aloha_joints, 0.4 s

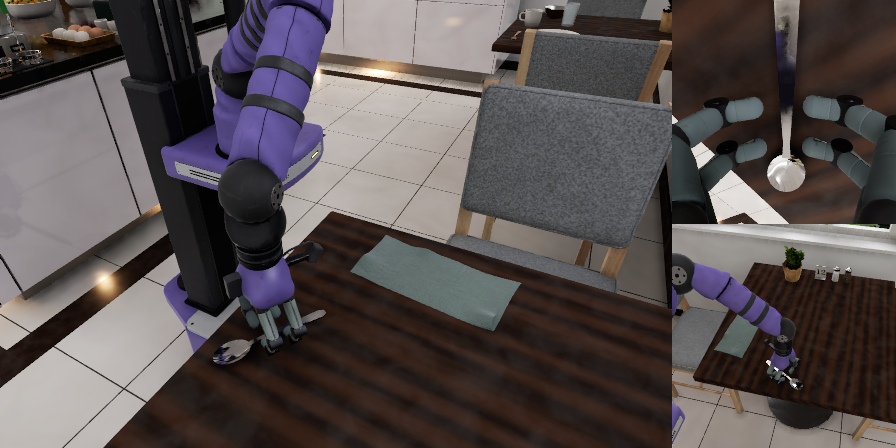R joints 23 50 -39 100 41 46 -52, 387 -391 9, -1 0 -100, 87 -49 -1, 28, tips 18 -22 131, 18 22 131, -18 22 130, -18 -22 131. Torso joints 450. Camera 699 -735 536, -40 70 -59, 88 48 -2
[0.393, 0.865, -0.688, 1.738, 0.717, 0.811, -0.916, 0.22, 0.018, -0.022, 0.131, 0.018, 0.022, 0.131, -0.018, 0.022, 0.130, -0.018, -0.022, 0.131, 0.450]

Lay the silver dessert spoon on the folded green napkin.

[0.405, 0.884, -0.670, 1.739, 0.731, 0.790, -0.926, 0.22, 0.018, -0.022, 0.131, 0.018, 0.022, 0.131, -0.018, 0.022, 0.130, -0.018, -0.022, 0.131, 0.450]
